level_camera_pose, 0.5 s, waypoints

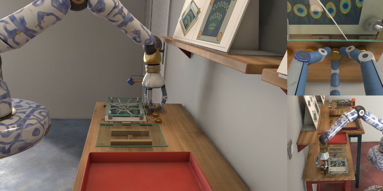R 61 322 909, 10 100 1, 41 -5 91, 18, tips 0 -17 146, 15 9 146, -15 9 147. Base. Camera 342, 2 29 96, 100 -6 0
R515580477510600501541495591018t500500500i500500500m500500500 B500500500

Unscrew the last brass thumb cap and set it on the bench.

R515582477510599501540495591003t500511495i487493493m514491492
